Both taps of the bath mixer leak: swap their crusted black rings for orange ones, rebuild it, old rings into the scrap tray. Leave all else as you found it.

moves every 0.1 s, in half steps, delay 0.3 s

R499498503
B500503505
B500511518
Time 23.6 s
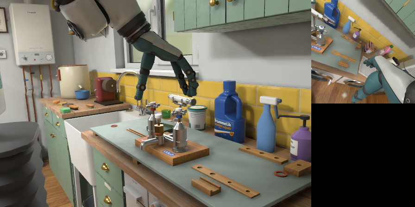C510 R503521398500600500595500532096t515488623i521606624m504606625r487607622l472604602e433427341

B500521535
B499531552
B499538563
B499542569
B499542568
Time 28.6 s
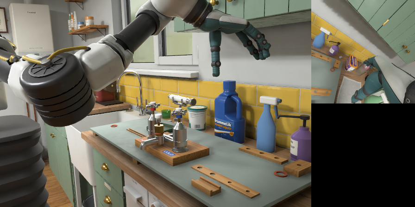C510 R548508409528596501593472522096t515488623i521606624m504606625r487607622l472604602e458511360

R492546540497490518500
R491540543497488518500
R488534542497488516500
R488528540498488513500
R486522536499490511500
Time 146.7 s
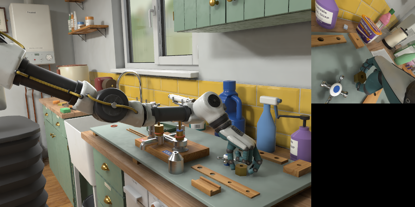C510 R563589445500600500588500452038t515520625i523573626m506573625r490540566l479539559e463533434

Rt500502499i500499500m500499500
Rt500510498i500496499m500497499r500500499l500500499
R494496500t501518495i499493498m500494497r500500497l500500497
Rt502522493i499490497m499491496l501500497
R496492499t502521494r500500497
R496484499i499489497m499490497r500500497l501501498
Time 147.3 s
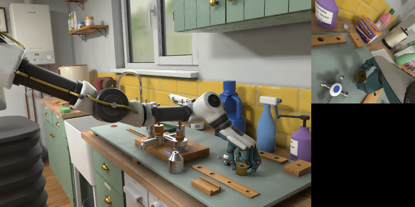C510 R563589445500600500588500452031t515524625i524569626m506569625r490540566l479539559e463533434

R496470501l501501498
R490456503502498499500m500490497r500500497l500500498
R483442512504496499500r500500497l500500498
R461436528506492498500
R441432545507490496500r500501497l500501498
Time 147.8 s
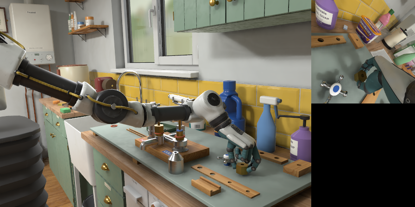C510 R563587445500600500588500452028t515526624i524569625m506569625r490540561l479540555e463534434

R426432556510488497500
R423430561510488497500
R424430563511486496500r500501499l500501499
R424430563511486496500
R424432563511488496500
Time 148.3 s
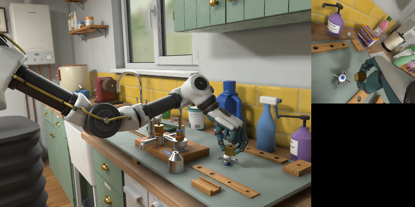C510 R554573452502600505590500457028t515526624i524569625m506569625r490541557l479541552e457544432

R424432563510488497500r499501499
R422430563510488497500
R424430563510486497500
R424432563510486497500
R427442560510488497500
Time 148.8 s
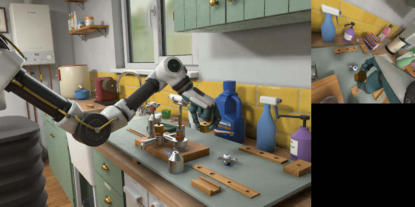C510 R536558467505599514594500467028t515526624i524569625m506569625r490542556l478542551e448550438

R447478543508492498500
R468518525506494500500
R488540508
R494532502
R497516499
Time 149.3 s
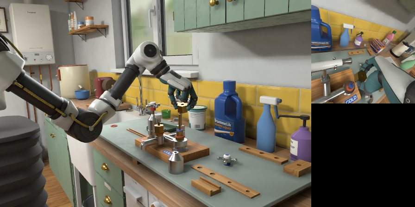C510 R520545482506597522597499476028t515526624i524569625m506569625r490542556l478542551e439550449

hold
hold
hold
hold
hold
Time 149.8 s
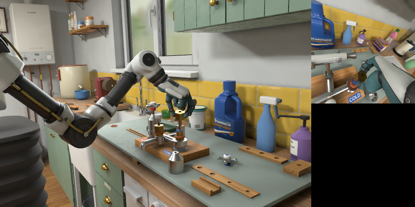C510 R519552483505597523597500478028t515526624i524569625m506569625r490542556l478542551e436553448

R498496501
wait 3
R496504501
R497510503499500498500
R498512507
R499504511
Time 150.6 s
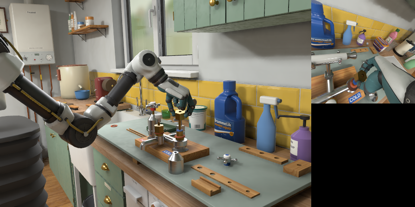C510 R519552483505597523597500478028t515526624i524569625m506569625r490542556l478542551e436553448

R501500516498500501500
R502496518492498501500
R501496515484500503500t503520495i498488497r500501500
R499496509478500505500
R497498503477500506500t507521495i498490498
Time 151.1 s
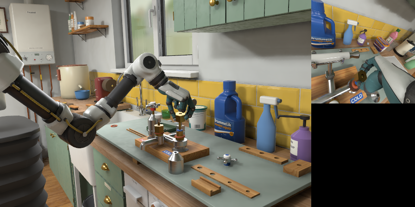C510 R519554485505597522597500478028t514525624i524568625m506569625r490542556l478542551e435553448

R497502499476500504500
R496504495480500504500
R496504493484500503500
Rt502521494i499489497
hold
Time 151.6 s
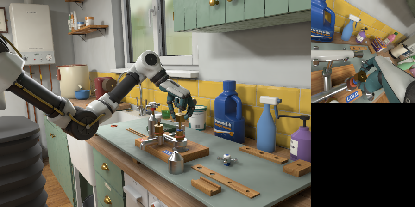C510 R519554485502600505597499478028t516525625i523568626m506568625r490543556l478542551e436549453

hold
hold
hold
hold
R496506501t500521494m501492497
R496516501500498500500
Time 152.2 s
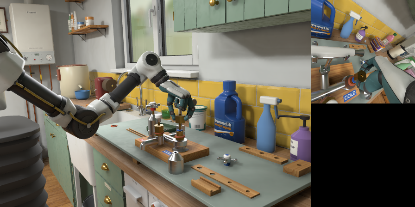C510 R519555484500600500598500478028t517525625i523568626m506568625r490543556l478542551e436548454

R494526502500494500500
R494528502500488500500
R494522502500478500500
R496518501500470500500
R496512499499466498500
R496514499500466500500
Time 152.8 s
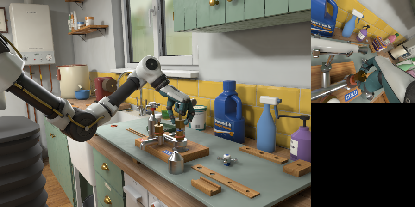C510 R519560484500600500598500481028t515525625i524568626m507569625r490543556l478542551e435550453

R496514501500468500500
R498512501500472500500
R498514501500478500500
R498516501500482500500
R498516501501488502500
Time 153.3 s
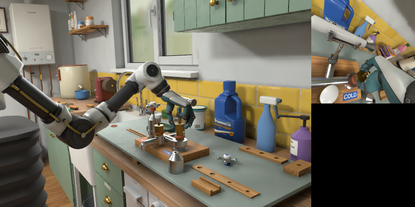C510 R518563484500600500600500507028t515525625i524568626m507568625r490543556l478542551e434554448

R498516501501492502500
R498516501499496503500
hold
hold
R499500503
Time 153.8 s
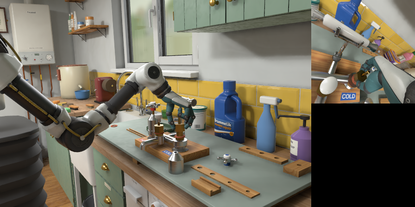C510 R518564484501600501598499520028t516525625i523568626m507568624r490543556l478542551e435556445

hold
hold
R497494503500520500500
R497496503500552500500
R497498503500578500500
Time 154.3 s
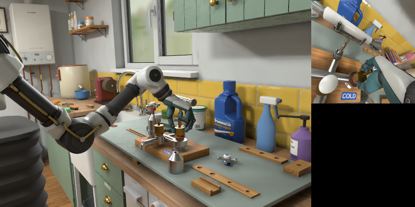C510 R519566484500600500598500521028t515524625i523567625m507568624r490543556l478542551e434556444

R497500503500588500500t505522494m499492498
R497500503500590500500
R499500503500590500500
R499500504500590500500
R499500504498588501500
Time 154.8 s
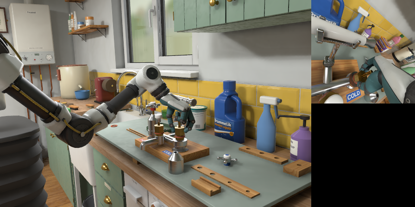C510 R518567484500600500598500480028t513524625i523567625m507568625r490543556l478542551e433553451

R499500504498590501500
R499498504500590500500t507522494
R499498503500570500500
R501498502500538500500
R501498502500514500500
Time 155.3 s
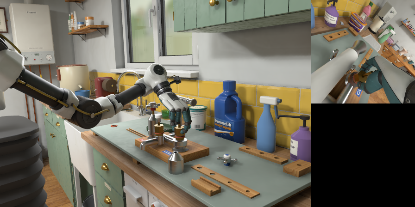C510 R518567484500600500560500420028t513525625i523567625m506569625r490543556l478542551e440540460

hold
Rt508522494m500491497
Rt506516496i499493498m500494498
R501496502500498500500t502505499i500498499m500498499
R501496502500496500500t500499500i500501500m500501500
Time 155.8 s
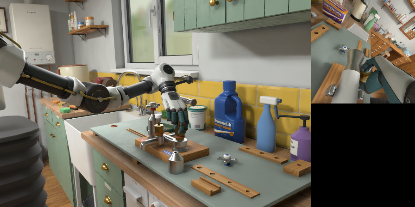C510 R518567484500600499532499405028t513525625i523567625m506569625r490543556l478542551e445531463

R499494503500496500500t500497500i500503500m500503500
R499494503502488499500t500494500i500505500m500505500
R496492501502456499500t501494499i500507500m500507500r500500503l500500503
R494494500499420498500t501496499i500505500m500504500r500499504l501498505
R493496498499396498500t501499500r500498507l500499503
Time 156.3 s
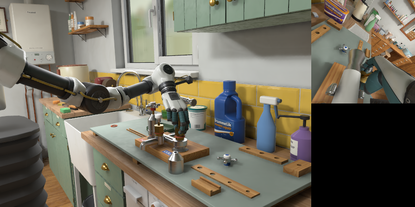C510 R518567484500600499534500406033t513522625i523569625m506570625r490543556l478542551e445531463

R495496497499382498500t501501500l501498505
R497496499500376500500r500500503
R497496499500376500500t501501500r500500502
R498496501499376498500r500500502l500500502
R498496501499376498500
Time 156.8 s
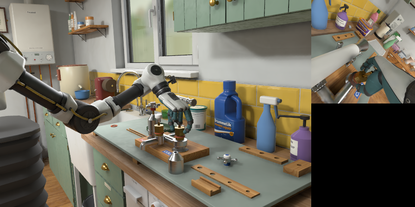C510 R518567484500600500583500444043t514517624i523575625m506576625r490541563l478540556e435547456

R498496501500374500500r500499501
R497494499500374500500
R496494499500374500500
R496496499501378502500
R496494501503408501500
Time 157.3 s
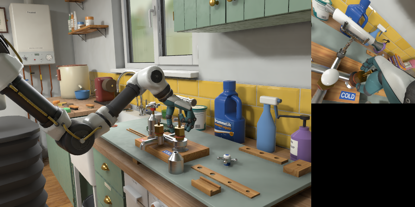C510 R519567484500600500591500542042t515518624i523575625m506576625r490541566l478539560e436557440

R498496501503452501500
R496496501
hold
hold
hold
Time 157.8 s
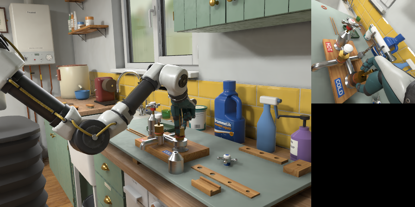C510 R519566484501600501531499595042t515518624i523575625m506576625r490540566l478539560e450552427

hold
R497498499
R497498499
hold
hold
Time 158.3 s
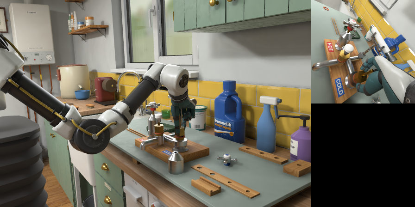C510 R518566484500600501531499595042t515518624i523575625m506576625r490540566l478539560e450552427

R496498501t500508500i500493500m500492500
Rt500503500i500499500m500499500
Rt500501500i500499500m500499500
Rm500496500
Ri500501500m500496500
Rm500496500
Rt500501500i501500500m499500500
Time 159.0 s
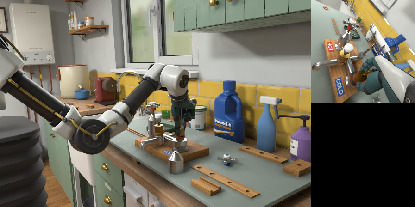C510 R518567484500600501531499595037t515521624i523573625m506573625r490540566l478539560e450552427

Rt501510499i500495500m500496499r500500499l501500499
Rt501519496i499491498m500492497r500500497l501500497
Rt502522494i499489498m500490497
R498496501500512500500i499491498r500500497l501500497
R498496501500554500500t501521494i499490498m499489496r500500497l501500498
R498496501500596500500l500500498
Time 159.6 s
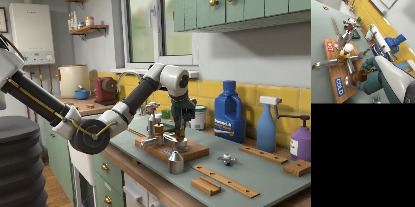C510 R518567484500600501531499595031t515524624i524571625m506568625r490540565l479539559e450552427

R498496501500620500500r500500497l500500498
R498496501499624498500l500500498
R498496501497626499500r500501497l500501498
R498496501497626499500
R500496500498628501500
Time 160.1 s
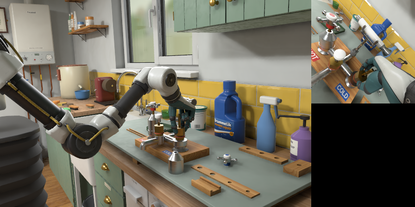C510 R518567484499600501572500569029t515525624i524570625m506567625r490540560l479539555e441557433

R500496500497628499500t502522494r500501499l500501498
R500496500497630499500
R500494500497626499500
R499494498497618499500m500490497r499501499l500501499
R499494498499610498500
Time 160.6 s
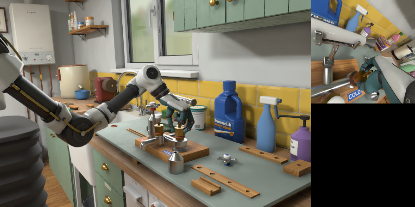C510 R518567484499600501596501473029t514524624i524569625m505567624r490541557l478541552e433552452

R499494498499580498500
R497494497500544500500
Rt505522493m500489496r500501499
hold
hold
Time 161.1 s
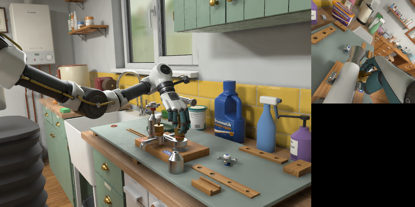C510 R518567484500600500538500408029t513525624i524569625m505568625r490542556l478542551e444533462

R499494498499498498500t503516496i499494499m500493498
R499496498499496498500t500505499i500498499m500498499
R499496498500494500500t499499500i500501500m500501500
R497496499500488500500t499497500i500504500m500504500
R498496501500460500500t500495500i500506500m500507500r500499501l500500501
